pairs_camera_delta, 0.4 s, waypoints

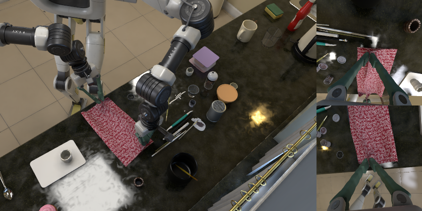R -253 -27 1172, 25 69 68, -75 59 -32, 1. L -57 140 1095, -17 54 82, -74 48 -46, 1. Camera 1065, 12 -51 -85

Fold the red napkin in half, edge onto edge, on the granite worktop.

R: position x=+8 y=+0 z=+19 rotation rx=+0.1 ry=-0.1 rz=-0.1 grip=-1 | L: position x=+8 y=+2 z=+23 grip=-1
